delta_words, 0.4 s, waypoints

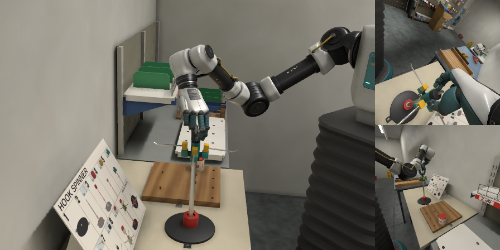R 54 444 1099, 0 100 -1, 38 -1 -92, 31, tips 15 24 124, 23 69 126, 7 70 125, -10 40 66, -22 39 60. Base. Camera 764, 2 35 93, 100 -6 0

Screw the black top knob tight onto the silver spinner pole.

R near 1 cw 5 close 8t500500500i500490500m500496500r500500499l500500500 B500500500
